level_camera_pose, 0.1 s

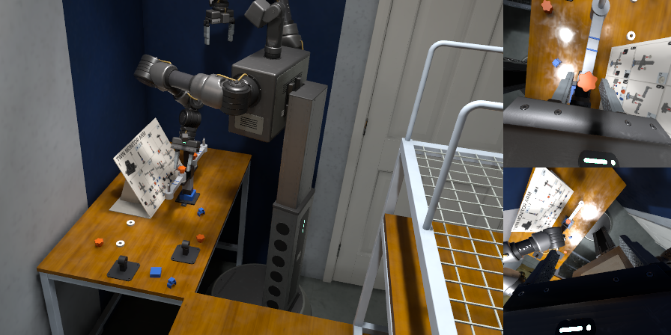R -98 532 1950, 0 100 0, 77 0 64, 110. L -219 1014 1705, -11 91 -41, -97 0 25, 46. Base. Camera 2013, 4 50 86, 100 -7 0
R476633737500600500577500564110 L445753676489591459403500525046 B500500500

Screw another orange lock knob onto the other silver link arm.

R475633737 L445754676490591460403501525046
